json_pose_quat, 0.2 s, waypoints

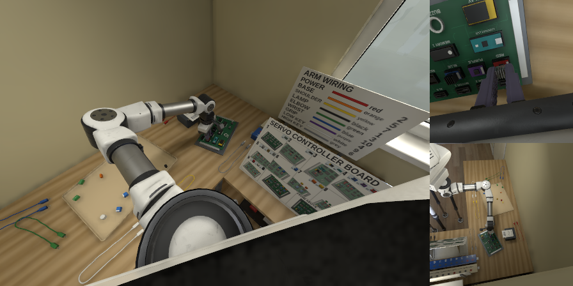R 722 -108 64, 0 0 -100, -77 64 0, 13. Base. Head -15 55. Camera 240 -19 691, 56 -15 -82, -26 -97 0
{"arm": {"position": [0.722, -0.108, 0.064], "rotation": [0.002, 0.422, -0.906, 0.001], "gripper": 0.013}, "base": [0.000, 0.000, 0.000], "head": [-0.262, 0.959]}

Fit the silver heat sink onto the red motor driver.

{"arm": {"position": [0.722, -0.108, 0.059], "rotation": [-0.001, 0.423, -0.906, -0.002], "gripper": 0.000}}
